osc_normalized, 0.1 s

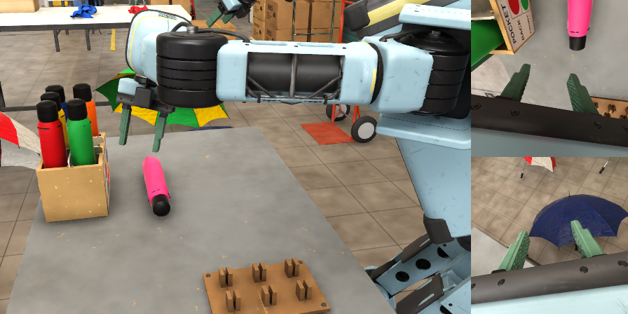R 665 -395 322, 73 -23 -64, -29 -96 2, 65. L 576 221 173, 10 29 -95, -95 -27 -18, 58. Base. Camera 81 968 548, 33 -85 -42, -93 -36 1

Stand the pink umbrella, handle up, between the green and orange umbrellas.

[0.000, 0.000, 0.000, 0.000, 0.000, 0.000, -0.17, -0.035, -0.014, -0.082, -0.076, 0.000, 0.085, -0.05, 0.000, 0.000, 0.000]
